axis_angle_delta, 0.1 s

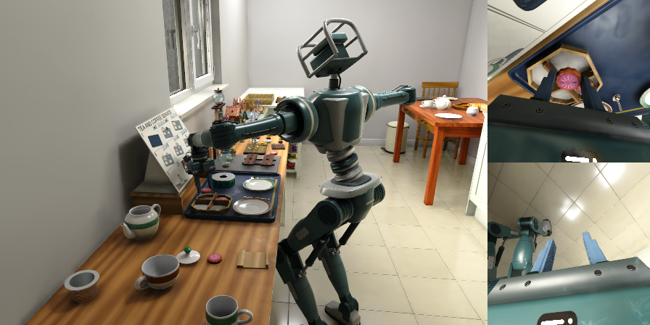R 239 -421 872, 0 0 -100, 9 -100 0, 49. L 320 464 811, -21 1 -98, -8 -100 1, 45. Base. Camera -854 1266 1411, 71 -62 -33, -66 -75 -2

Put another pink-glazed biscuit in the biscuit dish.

right position: 0.0 0.0 0.0
left position: 0.1 0.1 -0.5; gripper: 4.5
